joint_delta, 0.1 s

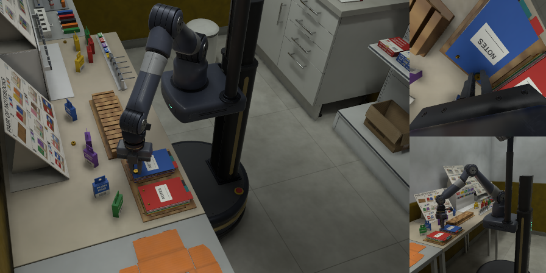R joints -49 53 72 0 55 166, 407 400 44, -1 -1 -100, -89 46 0, 14. Torso joints 507. Base. Camera 652 1420 1182, -32 -66 -68, -92 38 7

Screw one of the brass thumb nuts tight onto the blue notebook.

R499502499500499501510 B500500500
